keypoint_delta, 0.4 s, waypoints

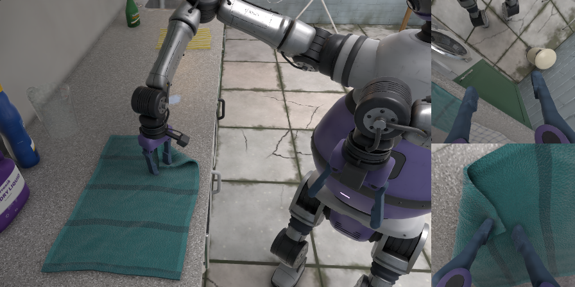R -156 639 657, 0 100 0, -60 0 -80, 36. L 233 464 375, 0 100 0, 80 0 -61, 100. Camera 1569, 0 65 76, 100 0 0

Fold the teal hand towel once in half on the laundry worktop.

R500499502495499492507499507 L499500500500500500500500500
